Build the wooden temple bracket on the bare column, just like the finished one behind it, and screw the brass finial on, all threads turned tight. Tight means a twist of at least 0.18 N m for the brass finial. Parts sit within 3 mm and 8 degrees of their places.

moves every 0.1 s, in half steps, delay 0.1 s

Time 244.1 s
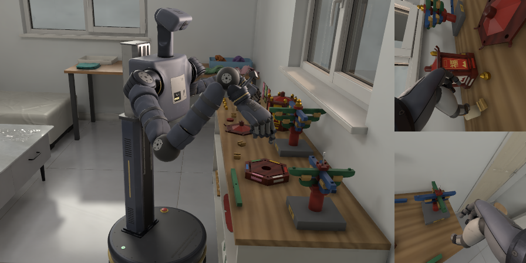C520 R549600517518597517573498432029t515516625i515577626m507543574r490540566l478539559e470614522 L597648784553580529453500588035t515487624i515419625m506456574r490460566l479461560e492623763

R412484506494464506500e388452449 L548552554
R413486508494464508500e385448458 L536550541
R413484508494466506500e398458475 L525542526
R412484506494466506500 L512524511
R412484506494464506500
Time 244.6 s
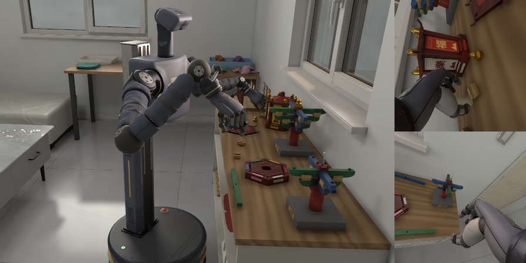C520 R525596519507599513591499460029t515516625i515577626m507543574r490540566l478539559e442604513 L605660794553580529453500588035t515487624i515419625m506456574r490460566l479461560e504622762

R412484506493464504500e408470499
R412484506492466502500e395458505
R413484508492466502500e412476513
R413484510492464502500
R414488508492464502500e465528517
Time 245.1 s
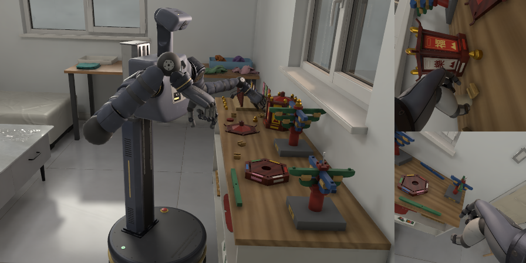C520 R500591521501600505600499492029t515516625i515577626m507543574r490540566l478539559e420599515 L605659794553580529453500588035t515487624i515419625m506456574r490460566l479461560e504622762

R416490507492468502500e465526517 L502500499
R425492507492476502500e471518515
R441494506496484501500e477514513
R467498502498492501500e486508509
hold
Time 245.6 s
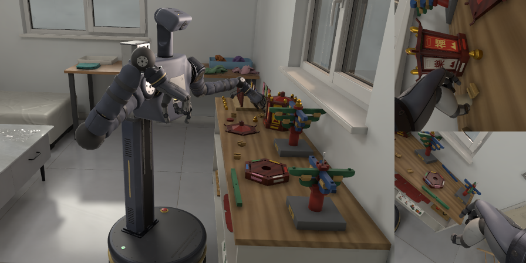C520 R483589522501600499599499512029t515516625i515577626m507543574r490540566l478539559e413605519 L605659794553580529453500588035t515487624i515419625m506456574r490460566l479461560e504622763

hold
hold
hold
L503514497t501495500i500504500
L507530496t501494500i500505500
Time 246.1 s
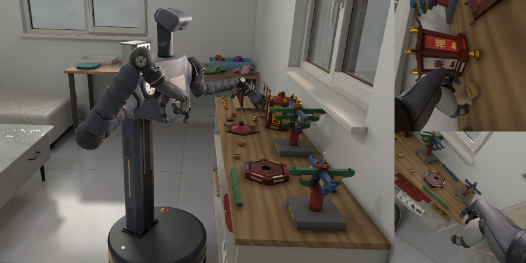C520 R483590522500600499599500512029t515516625i515577626m507543574r490540566l478539559e413604519 L606661793553580529453500588034t515486624i515420625m506456574r490460566l479461560e504623762

R500500500 L505536496t500495500i500505500
L504534499t500496500i500505500
L502526499i500505500
L500516500t500497500i500505500
Lt500497500i500505500
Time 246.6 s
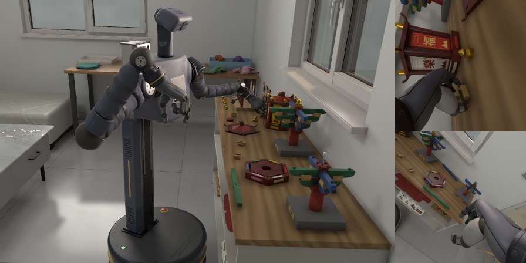C520 R483590522500600499599500512029t515516625i515577626m507543574r490540566l478539559e413604519 L606668793553580529453500588023t515480624i515428625m506456574r490460566l479461560e506625761

Lt500497500i500505500
L500500500t500497500i500505500
Lt500497500i500505500
Lt500501500i499500500
L499494498t500496500i500504499m500501499
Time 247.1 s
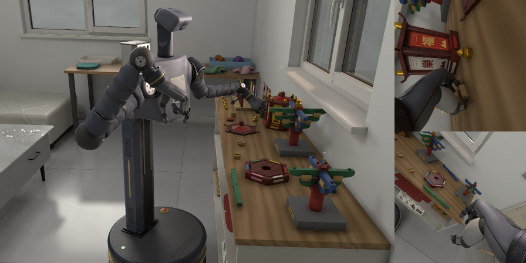C520 R483590522500600500599500512029t515516625i515577626m507543574r490540566l478539559e413604519 L606669793553580529453500588018t515478624i515433626m506456574r490460566l479461560e506625760

L494470495500502500500t500492499i501508498m500500497r500500497l500500498
L489440491500504500500t501488498i502511497l501500497
L482414483500506500500m500500497r500500497
L474402477500508500500t501488497i501512497m500500497r500500497l501499497
L468400470500510500500i501511497m500500497
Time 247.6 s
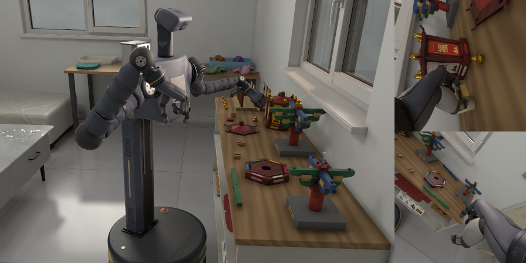C520 R483590522500600500599500512029t515516625i515577626m507543574r490540566l478539559e413604519 L603651789554579527456500590016t515476624i516434625m506456570r490460562l479461556e500621764

L465400467498512501500m500500497r500500497l500500498e474484510
L464402465498512501500m500500497r500500497l500500498
L464404463500510500500
L463408455500510500500m500500497r500499498l500499498
L466414445498510501500e491488505
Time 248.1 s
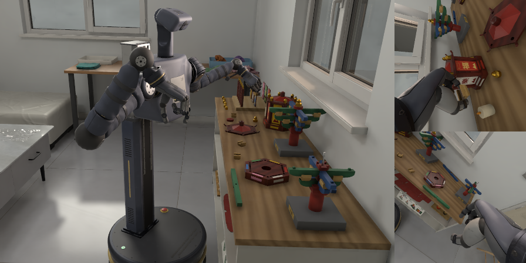C520 R483590522500600499599500512029t515516625i515577626m507543574r490540566l478539559e413604519 L593625779557579521466500594016t515476624i515434625m506456566r490459558l479460553e493615767

L471424432498510501500m500500497r500499498l500499498e497492503
L475434418500512500500e497494503
L480446408500512500500e501496502
L483454403498510501500m500499499r499498499l500499500e507494502
L486462400498510501500e509494503
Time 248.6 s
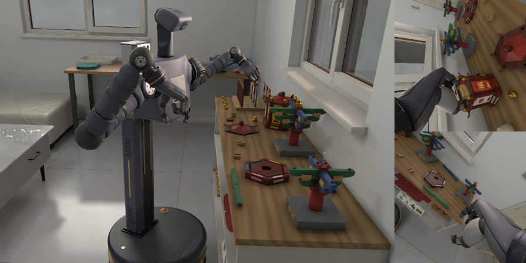C520 R483589522500600499599500512029t515516625i515577626m507543574r490540566l478539559e413604519 L586607755559579515475500597016t515476624i515434625m506456563r490458556l478459551e493614768

L489468397500512500500e514492504
L490474394500512500500e520490504
L492478392498510501500e525486505
L494482391498510501500e529484506
L496486392500512500500e536476508
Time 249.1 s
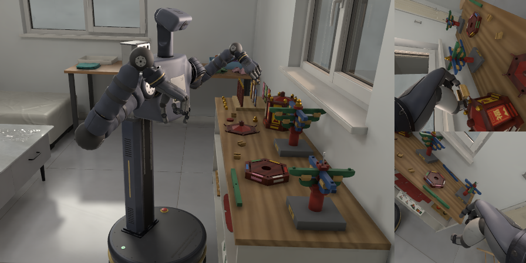C520 R483590522500600499599500512029t515516625i515577626m507543574r490540566l478539559e413604519 L583600726560580510485499599017t515476624i515434625m506455562r490457556l478458551e499610769

L496488392499512498500e544470505
L496490392498510501500
L498490392498510501500
L500492391497512499500
L499496389497512499500e569444493
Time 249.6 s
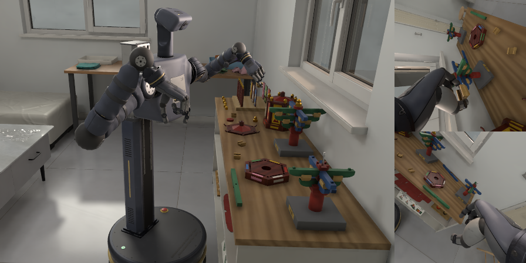C520 R483590522500600499599500512029t515516625i515577626m507543574r490540566l478539559e413604519 L583598696560580503495500600017t515476624i515434625m506455562r490457556l478458551e513598771

L499498389500510500500e578438488
L500498391500510500500e583432478
L502498391498512501500
L502498391497512499500
L504502390499510498500
